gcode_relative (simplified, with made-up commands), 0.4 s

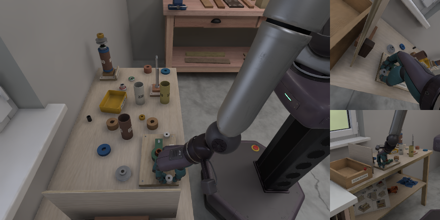R 490 240 32, 0 0 -100, 99 -11 0, 17, tips 14 30 124, 24 61 125, 5 63 125, -10 43 56, -22 42 50. Base. Camera 506 493 572, 0 -71 -70, -100 -1 2

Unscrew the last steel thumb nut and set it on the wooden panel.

G91 G1 X2.4 Y-5.7 Z31.7 A0.0 B0.0 C0.0 S57.1
M100 (thumb) -0.1 -22.4 0.3
M100 (index) 0.1 25.1 0.1
M100 (middle) 0.0 23.1 0.0
M100 (ring) 0.1 -0.5 4.1
M100 (little) -0.3 -1.0 3.1
